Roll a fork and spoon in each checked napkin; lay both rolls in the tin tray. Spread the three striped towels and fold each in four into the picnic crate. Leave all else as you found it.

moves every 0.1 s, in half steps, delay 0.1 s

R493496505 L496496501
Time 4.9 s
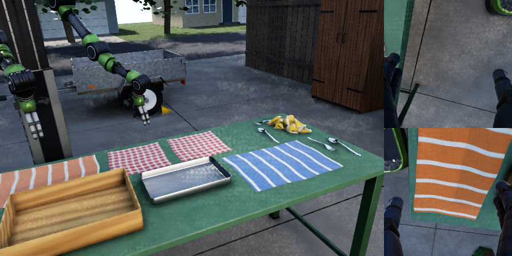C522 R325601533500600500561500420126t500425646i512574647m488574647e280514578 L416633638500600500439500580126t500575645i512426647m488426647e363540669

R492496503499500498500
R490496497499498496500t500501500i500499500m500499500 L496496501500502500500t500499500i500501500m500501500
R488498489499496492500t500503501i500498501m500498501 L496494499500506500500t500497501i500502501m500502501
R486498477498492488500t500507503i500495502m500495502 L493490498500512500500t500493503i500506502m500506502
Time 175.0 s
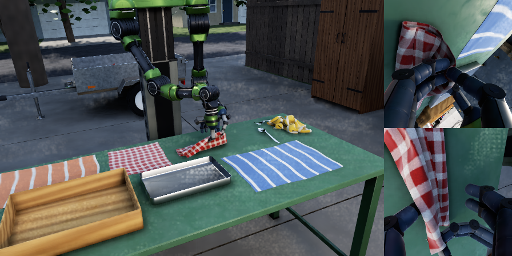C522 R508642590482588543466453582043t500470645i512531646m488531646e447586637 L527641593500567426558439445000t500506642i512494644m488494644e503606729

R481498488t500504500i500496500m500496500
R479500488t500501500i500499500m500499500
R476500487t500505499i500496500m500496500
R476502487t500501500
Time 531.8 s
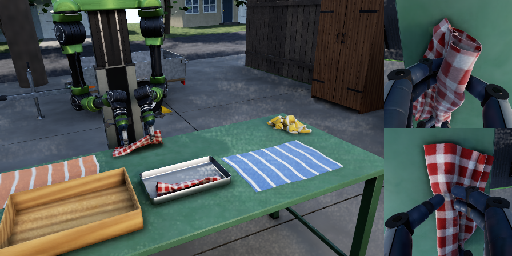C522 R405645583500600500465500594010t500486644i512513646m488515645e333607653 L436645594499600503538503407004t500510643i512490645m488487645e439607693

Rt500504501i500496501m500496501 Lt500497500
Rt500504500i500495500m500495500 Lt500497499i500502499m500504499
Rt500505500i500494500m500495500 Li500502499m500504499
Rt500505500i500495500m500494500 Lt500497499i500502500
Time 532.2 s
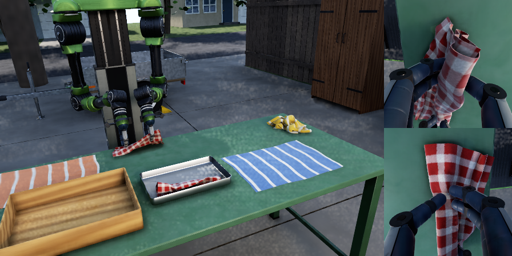C522 R405645583500600500465500594003t500490646i512509647m488511647e333607653 L436645594499600503538503407000t500508643i512491645m488489645e439607693

Rt500502500i500499500m500497500 Li500502500m500504499
Rt500503499i500496499m500497499
Rt500507497i500493497m500494497
Rt500509496i500492497m500493497 Li500502499
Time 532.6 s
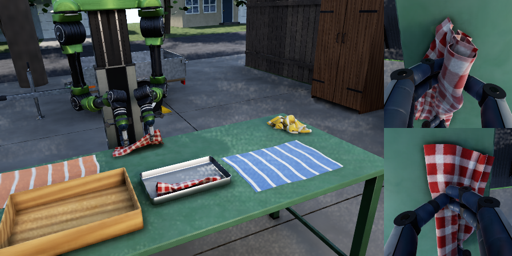C522 R405645583500600500465500594000t500494645i512505647m488506647e333607653 L436645594499600503538503407000t500507643i512492645m488489646e439607693

Rt500506497i500494497m500495498
Rt500503498i500497498m500498499
Rt500500499i500500499m500501500
R500496500t500495501i500505500m500505501
R500494500501500497500t500491502i500508501m500508501
R500492500503500497500i500508501
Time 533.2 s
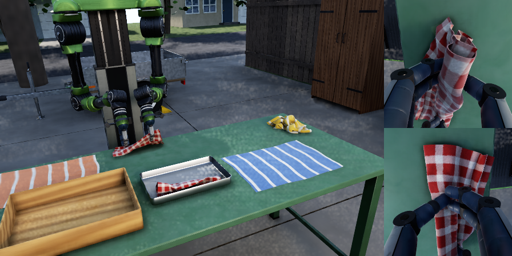C522 R405645583500600500465500594000t500493645i512506646m488507646e334607653 L436645594499600503538503407000t500507643i512492645m488489646e439607693

R501492502503500497500t500492500i500508500m500507500
R503492501503500497500t500495500i500505500 L499496503
R503492501503500497500t500495500i500506500m500506500
R502494499502500495500t500495500i500505500m500505500
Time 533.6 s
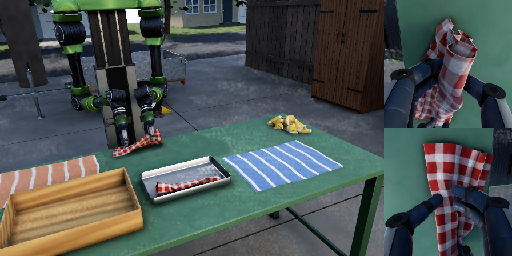C522 R405643583502600502465499594013t500484645i512514646m488514646e334607653 L436645594499600503538503407000t500507643i512492645m488489646e439607693

R502496499502500495500t500495500i500506500m500506500
R503496501502500495500t500495500i500505500m500505500 L500496500
R504498501502500495500t500495500i500506500m500505500
R504498501502500493500t500495500i500505500m500505500 L500494500
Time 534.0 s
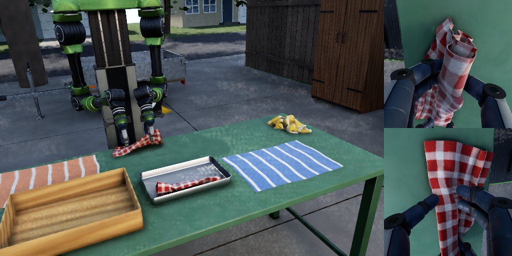C522 R406643583505600504465498594025t500478646i512520647m488521646e334607653 L436644594499600503538503407000t500507643i512492645m488489646e439607693

R506500500504500492500t500494500i500506500m500506500
R507500502503500490500t500495500i500505500m500505500 L499494503
R507500502505500490500t500493500i500507500m500507500 L499494503
R507500502503500490500t500495500i500505500 L499494503
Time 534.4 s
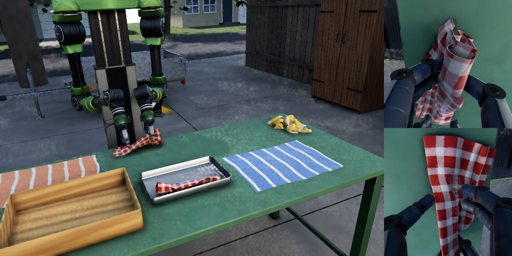C522 R407643583509599506465498594038t500472646i512527647m488527647e334607653 L436644594499600503538503408000t500507643i512492645m488489646e439607693

R507500502503500490500t500494500i500506500m500506500
R507502502504500492500 L501496502
R507502502m500503500 L500496500
R505506502
